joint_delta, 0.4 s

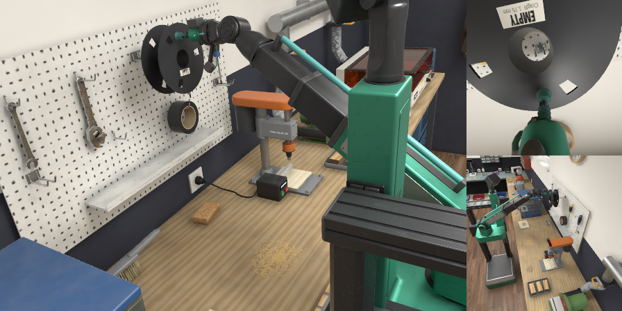R joints -79 121 116 119 18 -38 -15, 164 792 682, 0 100 -8, -100 0 0, 0. Torso joints 685. Camera -778 -4 880, 74 51 -43, 53 -84 -10

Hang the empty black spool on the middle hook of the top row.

R498498502502506518494500
